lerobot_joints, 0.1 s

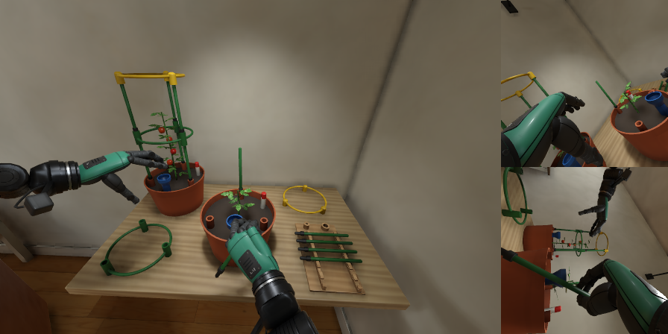R joints -7 4 -31 133 -34 -25 -29, 481 -30 227, 92 -22 -32, 36 77 52, 6, tips 14 36 124, 24 57 126, 7 58 125, -10 42 56, -22 42 51. L joints 36 55 -10 103 100 -49 -36, 586 230 307, 41 -45 -79, -54 58 -61, 96, tips 15 9 124, 21 -102 125, 4 -103 125, -13 -103 122, -27 -98 105. Torso joints 201. Base. Head -4 19. Camera 174 -7 575, 87 -7 -49, -7 -100 1
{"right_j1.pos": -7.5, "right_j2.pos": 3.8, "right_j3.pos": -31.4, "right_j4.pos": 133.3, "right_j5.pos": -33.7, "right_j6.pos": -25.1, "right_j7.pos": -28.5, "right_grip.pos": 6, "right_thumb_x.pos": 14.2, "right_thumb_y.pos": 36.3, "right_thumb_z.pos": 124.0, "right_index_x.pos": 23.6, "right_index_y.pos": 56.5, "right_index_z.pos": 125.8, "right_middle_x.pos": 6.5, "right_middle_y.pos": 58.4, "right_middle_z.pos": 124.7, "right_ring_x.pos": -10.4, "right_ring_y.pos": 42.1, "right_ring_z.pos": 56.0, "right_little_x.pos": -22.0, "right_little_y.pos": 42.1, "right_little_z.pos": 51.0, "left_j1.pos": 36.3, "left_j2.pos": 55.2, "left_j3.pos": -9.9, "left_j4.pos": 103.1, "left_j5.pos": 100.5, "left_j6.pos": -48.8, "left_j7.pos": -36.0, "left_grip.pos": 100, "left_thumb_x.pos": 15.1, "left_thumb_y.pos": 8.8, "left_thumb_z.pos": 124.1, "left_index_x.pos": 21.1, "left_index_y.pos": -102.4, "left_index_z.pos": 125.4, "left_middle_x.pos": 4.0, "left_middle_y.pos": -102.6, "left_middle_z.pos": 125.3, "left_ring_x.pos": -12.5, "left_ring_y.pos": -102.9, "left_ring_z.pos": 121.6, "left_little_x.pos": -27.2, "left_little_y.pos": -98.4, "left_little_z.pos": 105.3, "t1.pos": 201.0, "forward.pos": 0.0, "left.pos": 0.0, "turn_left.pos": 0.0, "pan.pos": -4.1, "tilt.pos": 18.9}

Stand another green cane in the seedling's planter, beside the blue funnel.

{"right_j1.pos": 6.9, "right_j2.pos": 10.4, "right_j3.pos": -39.8, "right_j4.pos": 133.1, "right_j5.pos": -32.9, "right_j6.pos": -36.4, "right_j7.pos": -28.5, "right_grip.pos": 0, "right_thumb_x.pos": 16.0, "right_thumb_y.pos": 48.6, "right_thumb_z.pos": 119.6, "right_index_x.pos": 22.5, "right_index_y.pos": 49.6, "right_index_z.pos": 123.4, "right_middle_x.pos": 5.9, "right_middle_y.pos": 53.9, "right_middle_z.pos": 122.9, "right_ring_x.pos": -10.6, "right_ring_y.pos": 42.3, "right_ring_z.pos": 55.9, "right_little_x.pos": -21.6, "right_little_y.pos": 42.1, "right_little_z.pos": 50.9, "left_j1.pos": 36.5, "left_j2.pos": 55.2, "left_j3.pos": -10.1, "left_j4.pos": 103.0, "left_j5.pos": 100.4, "left_j6.pos": -48.9, "left_j7.pos": -35.8, "left_grip.pos": 100, "left_thumb_x.pos": 15.2, "left_thumb_y.pos": 8.9, "left_thumb_z.pos": 124.3, "left_index_x.pos": 21.1, "left_index_y.pos": -102.4, "left_index_z.pos": 125.5, "left_middle_x.pos": 4.0, "left_middle_y.pos": -101.9, "left_middle_z.pos": 125.8, "left_ring_x.pos": -12.6, "left_ring_y.pos": -102.9, "left_ring_z.pos": 121.5, "left_little_x.pos": -28.0, "left_little_y.pos": -101.3, "left_little_z.pos": 103.8, "t1.pos": 200.7, "forward.pos": -0.1, "left.pos": 0.0, "turn_left.pos": 0.0, "pan.pos": -4.1, "tilt.pos": 19.0}
